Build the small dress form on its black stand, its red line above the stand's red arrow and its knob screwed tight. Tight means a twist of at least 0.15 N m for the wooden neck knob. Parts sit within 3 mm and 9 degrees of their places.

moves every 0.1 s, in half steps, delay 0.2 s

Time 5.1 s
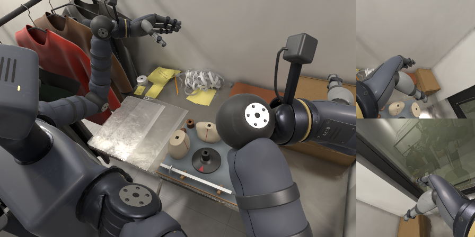C550 R565577317565529571572506431096t515488623i521606624m504606625r487607622l472604602e524607235 L478611437584539463460502409096t515512623i521394624m504394625r487393622l472396602e394666419

hold
hold
R498498499
hold
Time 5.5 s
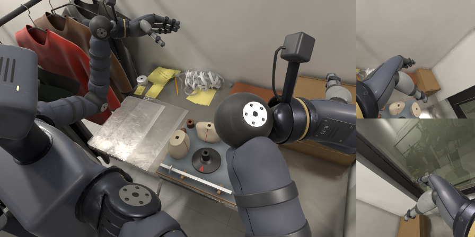C550 R566578318565529571572506431096t515488623i521606624m504606625r487607622l472604602e524607235 L478611437584539463460502409096t515512623i521394624m504394625r487393622l472396602e394666419

L500500500
B500500500
L500500500t500502499i500497498m500499499
Lt500509496i500489495m500493497r500497498l500499499
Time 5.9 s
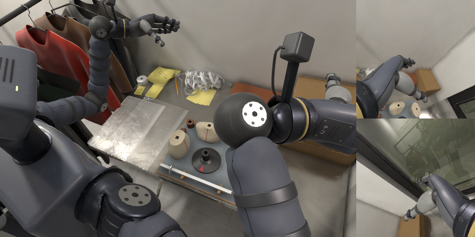C550 R566577318565529571572506431096t515488623i521606624m504606625r487607622l472604602e524607235 L478611437584539463460502409096t515512623i521394624m504394625r487393622l472396602e394666419

Lt500517490i500481488m500485491r500489494l499493495
Lt499520487i500479486m500483489r500485491l499489492
Lt500516488m500483487r500484488l498481484
Lt499509492i500492492
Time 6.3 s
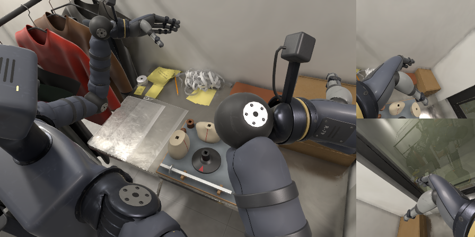C550 R566577318565529571572506431096t515488623i521606624m504606625r487607622l472604602e524607235 L478611437584539463460502409096t515524617i521382618m504384620r487387618l472394601e394666419

Lm500493494r500493494
Lt499501498r500494495l499496495
Lt501498501i500504503m500503503r500501502l501503503
R499504504499496502500 L500510494t501491507i500512510m500513510r500511509l502511510
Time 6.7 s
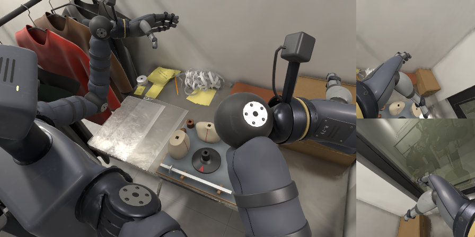C550 R566578318565529571572506431096t515488623i521606624m504606625r487607622l472604602e524607235 L478611437584539463460502409096t514536607i521371608m504370609r487373608l470378587e394666419

R497510510497490501500 L501526485t501488510i500512510l501512511
R495520522495480503500 L504550470501500504500t500489509i500513509m500513509r500513509l500512509
R492532531492470504500 L504572457503500509500t500492505i500514508m500512508r500513508l500511507
R486542535492466504500 L502584448508500515500t500495503i500513507m500512507r500512506l500512507
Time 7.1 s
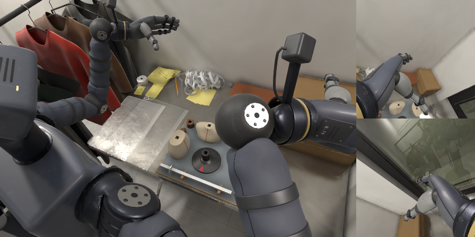C550 R565579319561530573576506435096t515488623i521606624m504606625r487607622l472604602e523608234 L478615435584539463460501408096t515527615i521382617m504381618r487382615l472390599e393670416

R484546537492464504500 L503590446510500522500t500496502i500512505m500512504r500513503l500507504
R482548541490462505500 L505592445512502527500t500495503i500512503m500513502r500512501l500505502
R484552543488460504500 L508594444512502529500t500491504i500509501m500511500r500512500l501507503
R484554543489460503500 L509594446512502529500t500487505i500512500m500512500r500512500l500512503
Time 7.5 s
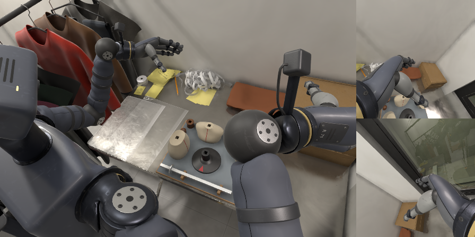C550 R561590329537537585591505459096t515488623i521606624m504606625r487607622l472604602e515606227 L479636422577554467459502409096t515519620i521399625m504397625r487399622l472403606e387679410

R481556540491462503500 L507594446513502530500t500488504i500511500m500512500r500512500l500513502
R477556539491462501500 L506594443513500530500t500490502i500511500m500512500r500512500l500512501
R475556538491462501500 L506594443512500529500t500490500i500512500m500512500r500512500l500504500
R476556536489462501500 L508594444512502527500t500489500i500511500m500512500r500511500l500503500
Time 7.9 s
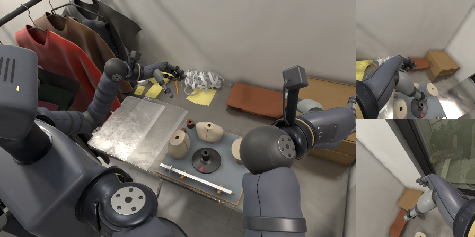C550 R557600337514544589598505482096t515488623i521606624m504606625r487607622l472604602e512606224 L480655412565571471458502409081t515507624i521412625m504411625r487412622l473417610e385683405

R476558534490462499500 L510594444514502528500t500490500i500506500m500506500r500505500l500503500
R474560534492460498500 L510594444513502530500t500489500i500505500m500505500r500504500
R470560532492462498500 L508594444512500529500t500489500m500503500e514512477
R469560532490462497500 L508594444512500529500t500489500e516510478
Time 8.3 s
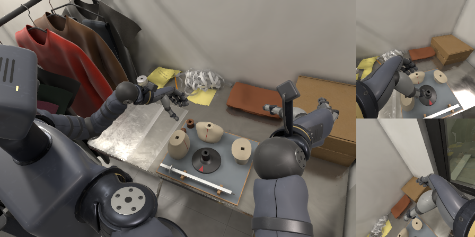C550 R550613345489550586599504510096t515488623i521606624m504606625r487607622l472604602e512606224 L481675400549585479458502409057t515494625i521423626m504423625r488424622l473422610e386687399

R467560531490462497500 L508594444512500529500t500498500i500503500
R467562531491462495500 L508596444512502529500t501488498i500508498m500504499
R467562531493462496500 L508596444514502528500t500499500i500501500m500501500
R467562531494460494500 L508596444514502528500t501488498i500503499m500503499
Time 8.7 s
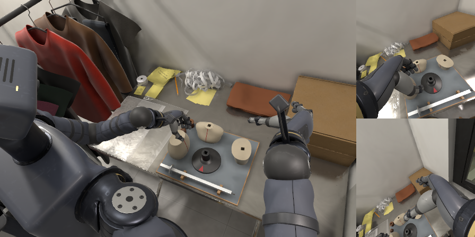C550 R543626351467555576593504538096t515488623i521606624m504606625r487607622l472604602e517608228 L482696388529595486457500410044t515485625i521426626m504425625r488425622l473423610e389690393

R467562531494460494500 L510596444512502527500t499501501i500495501m500498501e533508463
R464562532494462492500 L508594450510500527500e532506466
R466560533495462490500 L505588458510500522500t499504501e526506464
R467556531495464490500 L502570467506500515500t500502500i500499500e514506469
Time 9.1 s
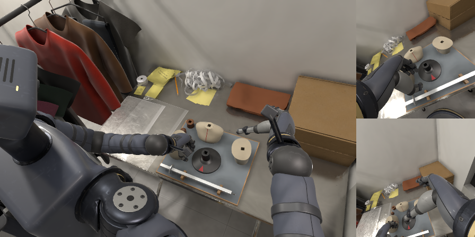C550 R535640357449560561578502562096t515488623i521606624m504606625r487607622l472604602e524613235 L483717377509599496456500410035t515477624i521428625m504427625r488425622l473423610e396692385

R470550528494466492500 L501548479
R476536522498474493500 L499526489501500503500
R485522514499482496500
R494510506499490497500 L500500500
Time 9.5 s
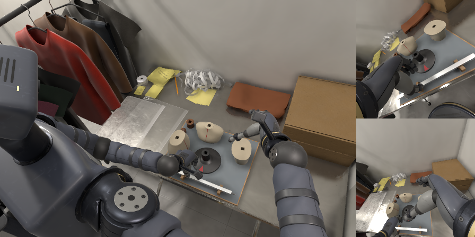C550 R528651363439566545560501580096t515488623i521606624m504606625r487607622l472604602e531618243 L483731371500600500456500410040t515481625i521426625m504426626r488425622l473423610e398693380

hold
hold
hold
hold
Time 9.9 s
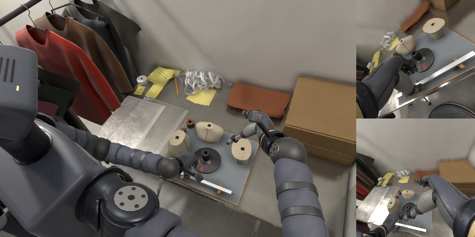C550 R527653364438567541554500584096t515488623i521606624m504606625r487607622l472604602e532619245 L483731371500600500456500410040t515481624i521426625m504426626r488425622l473423610e398693379

L500510500
L500524500
L499540497498502499500
L499550497
L498550499
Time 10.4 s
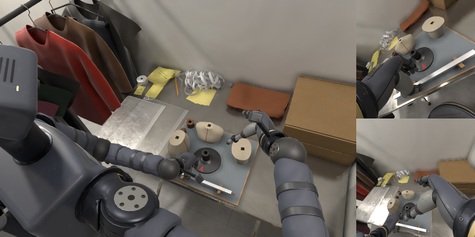C550 R527653364438567541555500584096t515488623i521606624m504606625r487607622l472604602e532619245 L483737371500600499455499411040t515481624i521426625m504426626r488425622l473423610e397694379

L498542499
L500528500
L500514500e501498503
L500504500
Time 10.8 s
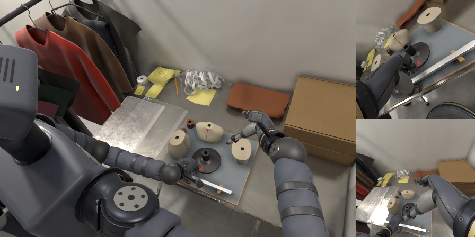C550 R527653364438567541555500584096t515488623i521606624m504606625r487607622l472604602e532619245 L483745371500600499455499411040t515481624i521426625m504426626r488425622l473423610e396695377

hold
hold
Lt500495500i500504500m500505500r500504500l500502500
Li500505500m500506500r500505500l500503500
Lt500495500r500505500l500503500
